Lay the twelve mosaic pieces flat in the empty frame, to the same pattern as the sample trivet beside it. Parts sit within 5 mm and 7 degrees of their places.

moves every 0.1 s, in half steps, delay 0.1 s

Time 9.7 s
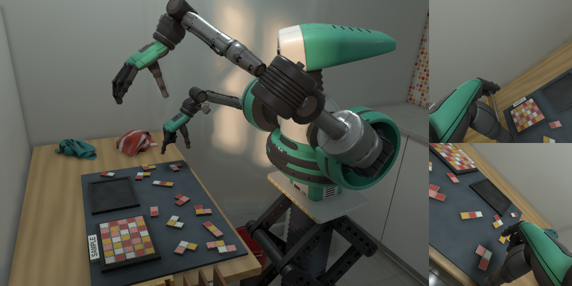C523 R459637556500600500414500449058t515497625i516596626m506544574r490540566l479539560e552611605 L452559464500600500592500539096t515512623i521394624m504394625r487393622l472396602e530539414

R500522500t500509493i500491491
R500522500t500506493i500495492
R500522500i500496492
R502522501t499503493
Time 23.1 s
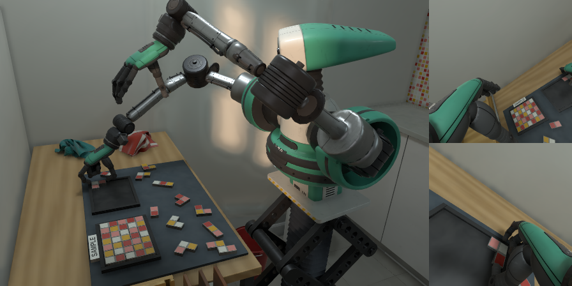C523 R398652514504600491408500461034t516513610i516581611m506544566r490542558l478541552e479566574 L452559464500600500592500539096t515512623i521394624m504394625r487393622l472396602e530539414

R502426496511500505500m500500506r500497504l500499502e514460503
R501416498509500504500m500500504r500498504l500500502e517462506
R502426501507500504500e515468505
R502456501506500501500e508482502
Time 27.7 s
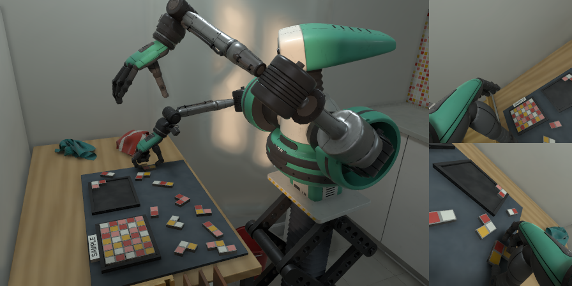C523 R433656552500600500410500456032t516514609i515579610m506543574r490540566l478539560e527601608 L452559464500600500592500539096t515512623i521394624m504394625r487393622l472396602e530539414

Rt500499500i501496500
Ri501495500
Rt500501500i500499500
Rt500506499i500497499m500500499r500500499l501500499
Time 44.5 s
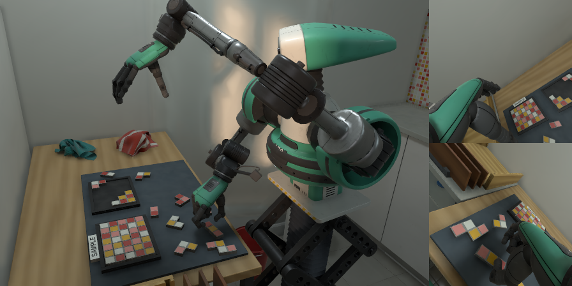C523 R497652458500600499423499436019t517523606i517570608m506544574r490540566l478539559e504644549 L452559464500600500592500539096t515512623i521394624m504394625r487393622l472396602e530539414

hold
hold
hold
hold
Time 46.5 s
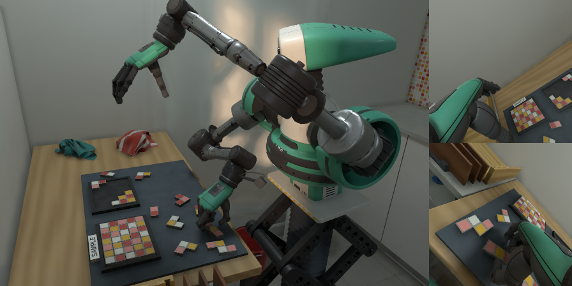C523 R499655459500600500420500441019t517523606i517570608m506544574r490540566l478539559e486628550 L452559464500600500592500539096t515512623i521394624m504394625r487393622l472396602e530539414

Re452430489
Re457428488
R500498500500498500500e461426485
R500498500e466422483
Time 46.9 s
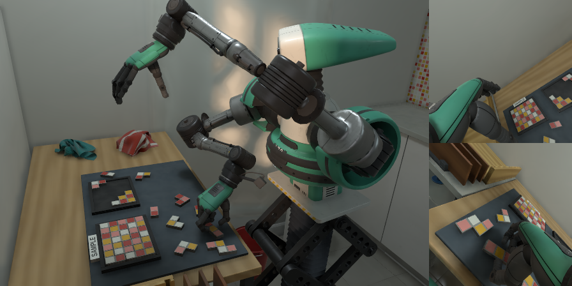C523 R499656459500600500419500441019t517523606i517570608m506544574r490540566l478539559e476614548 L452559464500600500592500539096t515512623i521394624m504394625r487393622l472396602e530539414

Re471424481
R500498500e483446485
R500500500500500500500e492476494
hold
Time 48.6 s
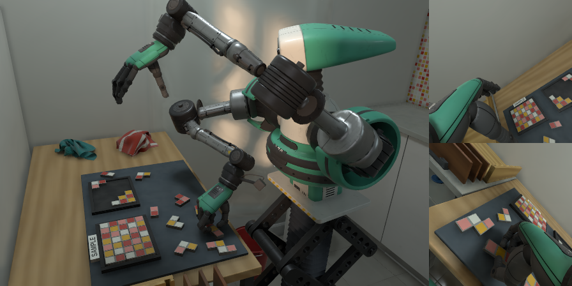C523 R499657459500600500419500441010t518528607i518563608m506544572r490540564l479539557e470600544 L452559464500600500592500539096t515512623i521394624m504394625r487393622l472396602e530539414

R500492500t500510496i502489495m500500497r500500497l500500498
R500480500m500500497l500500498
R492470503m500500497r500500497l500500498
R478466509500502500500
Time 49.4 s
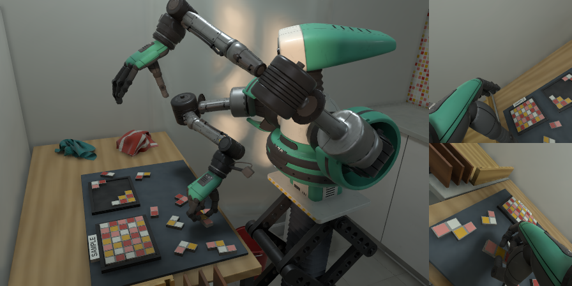C523 R489649463500600499418500443009t517529608i518562609m506544565r490541558l478541552e470596553 L452559464500600500592500539096t515512623i521394624m504394625r487393622l472396602e530539414

R393492541501508498500m500501498r500501499l500501499
R392496543500508500500
R392498543500508500500
R392500543500506500500r499501499
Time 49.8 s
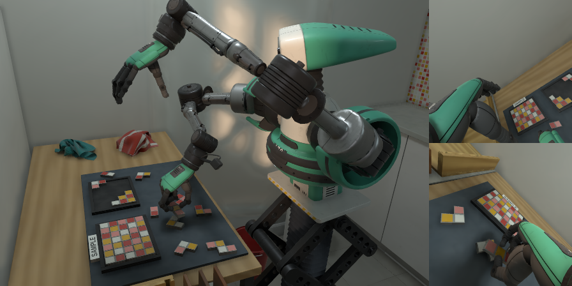C523 R468648472501600499415500447010t518529607i518563609m506545563r490542557l478542551e475590568 L452559464500600500592500539096t515512623i521394624m504394625r487393622l472396602e530539414

R393500541500506500500
R394500543500508500500
R393498541499508502500e510488521
R393498541499508502500e506488514
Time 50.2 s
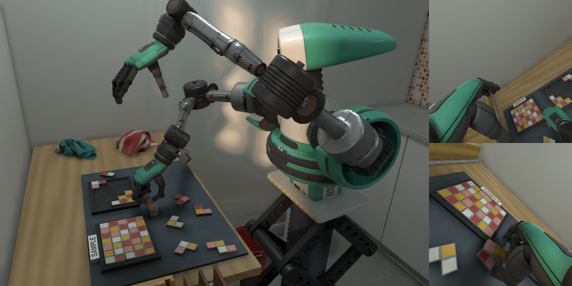C523 R446648480502600499413501451010t518529607i518563609m506545563r490542556l478542551e479589577 L452559464500600500592500539096t515512623i521394624m504394625r487393622l472396602e530539414

R393500541502508501500e502492505
R394498543502508501500e500496500
R395500542500508500500e496498494
R395502542499506502500e494500490
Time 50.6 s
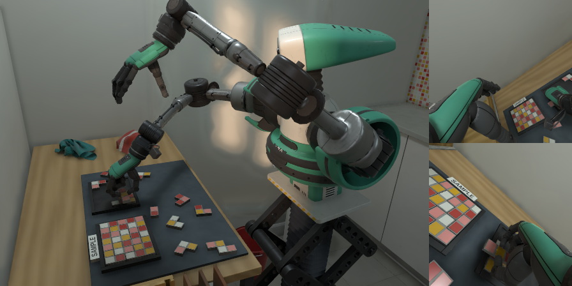C523 R425648489501600499410501456010t518529607i518563609m506545563r490542556l478542551e480587578 L452559464500600500592500539096t515512623i521394624m504394625r487393622l472396602e530539414

R401504538499506502500
R415506532499506502500
R437508524
R456508516502502501500
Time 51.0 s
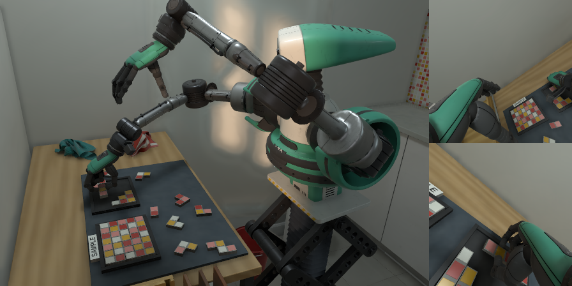C523 R406649496501600498408500460010t518529607i518563609m506545563r490542556l478542551e478587575 L452559464500600500592500539096t515512623i521394624m504394625r487393622l472396602e530539414

R475506510502502501500
hold
hold
R502500501
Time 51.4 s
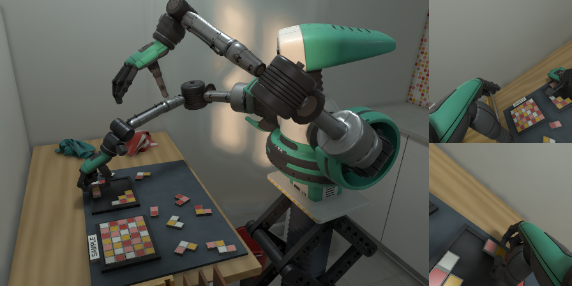C523 R401650498501600499408500461010t518529607i518563609m506545563r490542556l478542551e477588573 L452559464500600500592500539096t515512623i521394624m504394625r487393622l472396602e530539414

hold
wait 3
R501498498
hold
hold
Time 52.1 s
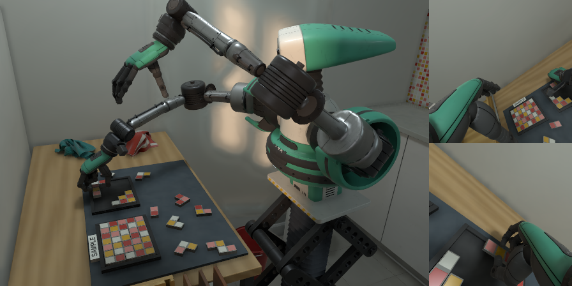C523 R401650498501600499408500461010t518529607i518563609m506545563r490542556l478542551e477588573 L452559464500600500592500539096t515512623i521394624m504394625r487393622l472396602e530539414

hold
R502500501
R502504501
R502508501
R502510501
R502510501
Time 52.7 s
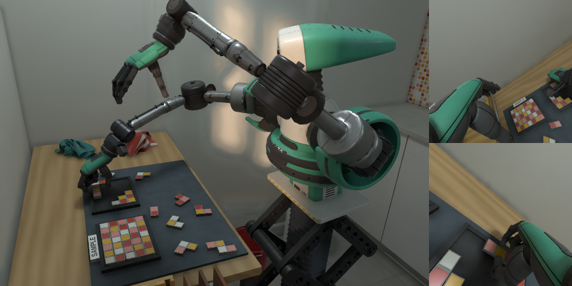C523 R401651498501600499408500461010t518529607i518563609m506545563r490542556l478542551e477588573 L452559464500600500592500539096t515512623i521394624m504394625r487393622l472396602e530539414

R500508500
R500508500
R498508499
R499508502
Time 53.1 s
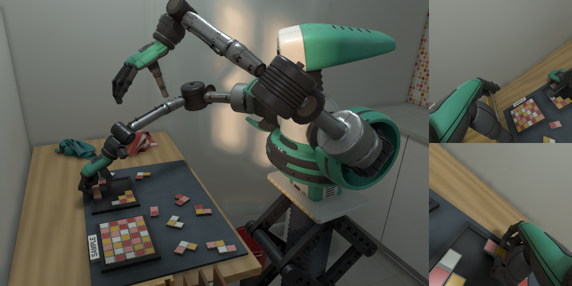C523 R401653498501600499408500461010t518529607i518563609m506545563r490542556l478542551e477589573 L452559464500600500592500539096t515512623i521394624m504394625r487393622l472396602e530539414

hold
hold
hold
R501496498t499507496i501491495
R501496498502500501500t500502499i500497499
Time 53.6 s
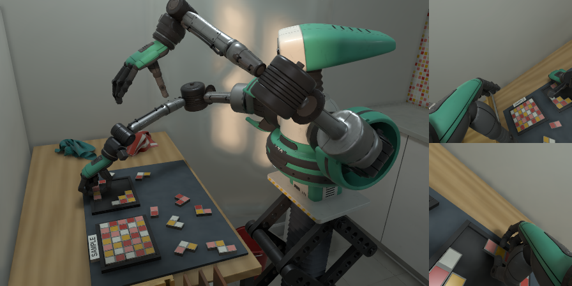C523 R401654498501600499408500461010t518529607i518563609m506545563r490542556l478542551e477590573 L452559464500600500592500539096t515512623i521394624m504394625r487393622l472396602e530539414

R501494498t500499500i500501500
R500492500502500501500t500498500
R500486500t500497500i500503500
R502480501t499495500i499506500m500499503r500499502l500499502
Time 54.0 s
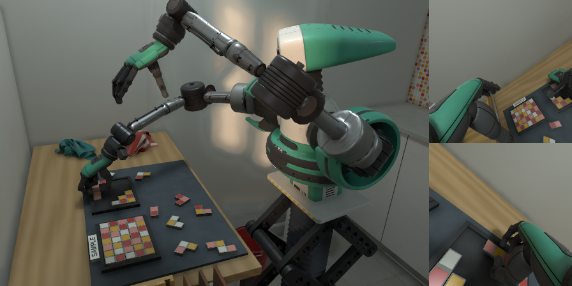C523 R401653498500600500408500461011t518528607i518563609m506545563r490542556l478542551e477589573 L452559464500600500592500539096t515512623i521394624m504394625r487393622l472396602e530539414

R515478496500502500500t499495500i499507499m500499507r500499504l501498503
R529480490500504500500t499497499m500498507r501497505l501498505
R553484479500506500500m500500506r500499506l500499503
R571486473500506500500m500500505l500500502e508490515
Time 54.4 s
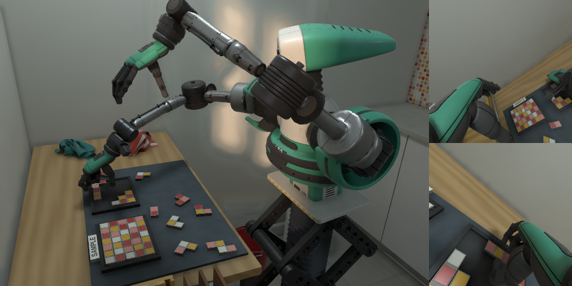C523 R405649497500600500407500462019t517523607i517571608m506543570r490540561l479539555e477588574 L452559464500600500592500539096t515512623i521394624m504394625r487393622l472396602e530539414

R589490468500508500500t500501500r500501503l500500502e507490512
R597494466500510500500r500500502
R601496463500512500500r500500502l501500502
R601500463500510500500
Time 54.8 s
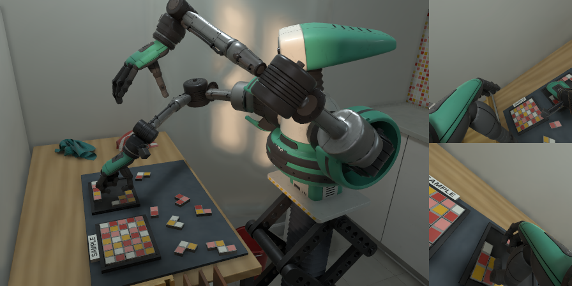C523 R423648490500600500405500468019t517523607i517571608m506543574r490540565l478539557e479587577 L452559464500600500592500539096t515512623i521394624m504394625r487393622l472396602e530539414

R602504461500510500500l500500502
R601512463501510498500l500500501
R589518468501508498500e486510471
R571522473500506500500e486510473
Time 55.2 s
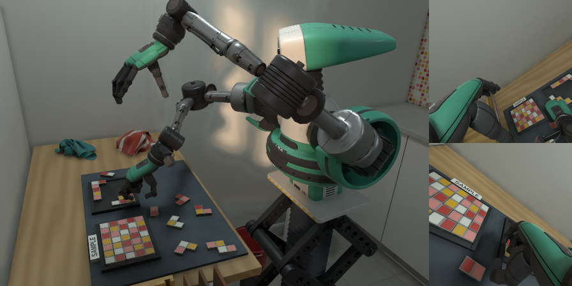C523 R443649483500600500403500475018t517524607i517571608m506543574r490540566l478539559e477589574 L452559464500600500592500539096t515512623i521394624m504394625r487393622l472396602e530539414

R552528481500506500500e489512477
R533532487
R518524495
hold
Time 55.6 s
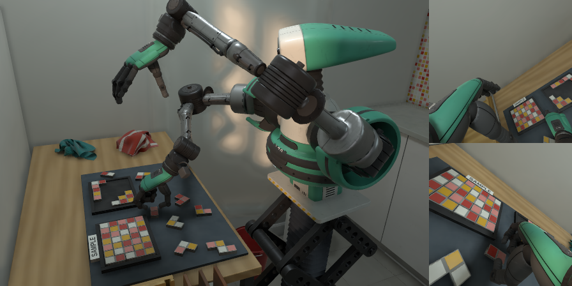C523 R452655479500600500402500478018t517524607i517571608m506543574r490540566l478539559e475591569 L452559464500600500592500539096t515512623i521394624m504394625r487393622l472396602e530539414

hold
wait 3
R498498499
hold
hold
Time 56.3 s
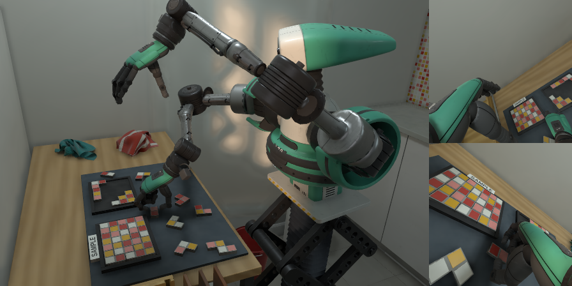C523 R453655479500600500402500478018t517524607i517571608m506543574r490540566l478539559e475592569 L452559464500600500592500539096t515512623i521394624m504394625r487393622l472396602e530539414

hold
R500508500t500505500i500495500
R500514500
R500512500i501495500
Ri501495500
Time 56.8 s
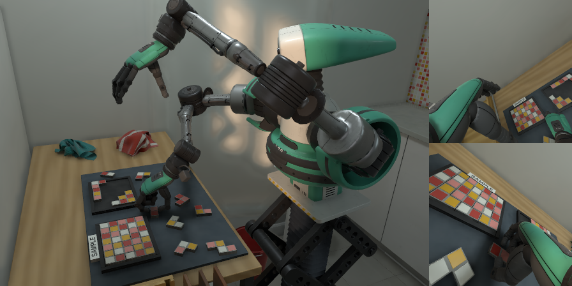C523 R452657479500600500402500478012t517528607i517567608m506543574r490540566l478539559e475593569 L452559464500600500592500539096t515512623i521394624m504394625r487393622l472396602e530539414

Ri501495500
R502500501t500501500i500495500
Rt501498499i500499499
Rt501503498i501496497m500500499r500500499
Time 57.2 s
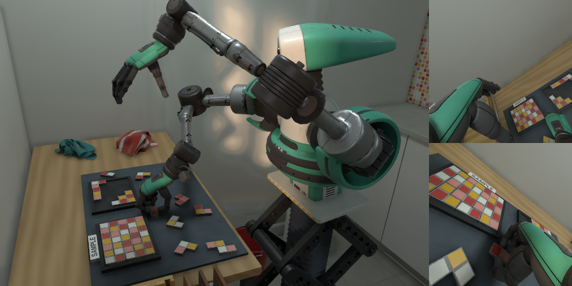C523 R452657479500600500402500478010t517528607i518563609m506543574r490540566l478539559e475593569 L452559464500600500592500539096t515512623i521394624m504394625r487393622l472396602e530539414

Rt501507497i501493496m500500497r500500497l501500497
Rt500509497i501492496
Rm500500497r500500497
R500492500t500509496i502489495m500500497r500500497l501500498
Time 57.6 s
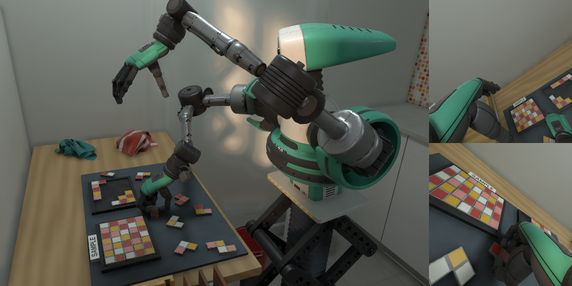C523 R453657479500600500402500478009t518529607i518563608m507543571r490540563l479539557e475593569 L452559464500600500592500539096t515512623i521394624m504394625r487393622l472396602e530539414

R500482500m500500497l501501498
R493470505498492499500m500500497r500500497l500500498
R484466514498482499500m500500497r500500497l500500498
R470468530498466499500
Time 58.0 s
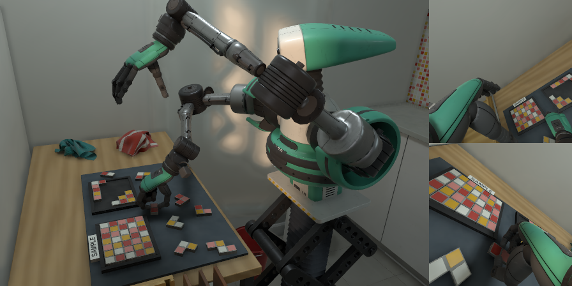C523 R452653480500600500403500475009t518529607i518563608m507543567r490540560l479540554e476592570 L452559464500600500592500539096t515512623i521394624m504394625r487393622l472396602e530539414

R456476543501450498500m500500497r500501497l500501498
R446484556501436498500
R441488560499430497500
R439492559499430497500m500501499r500501499l500501499
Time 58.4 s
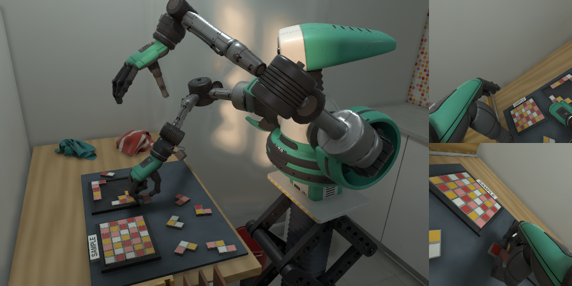C523 R443649489501600500418501442009t518529607i518563608m507543564r490541557l478541552e483587583 L452559464500600500592500539096t515512623i521394624m504394625r487393622l472396602e530539414

R440496558498432499500
R442498554498432499500
R442500554500432500500m500501499r499501499
R441500556501430498500
